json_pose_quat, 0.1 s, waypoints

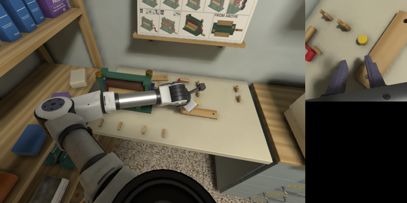R 736 -70 54, 57 -29 -77, -66 -73 -21, 32. Base. Head 10 50. Camera 246 14 605, 64 12 -76, 18 -98 0
{"arm": {"position": [0.736, -0.070, 0.054], "rotation": [0.024, 0.865, -0.369, 0.339], "gripper": 0.032}, "base": [0.000, 0.000, 0.000], "head": [0.183, 0.868]}

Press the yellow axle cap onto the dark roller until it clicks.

{"arm": {"position": [0.739, -0.088, 0.050], "rotation": [0.122, 0.857, -0.322, 0.384]}, "base": [-0.001, 0.000, 0.001], "head": [0.181, 0.868]}
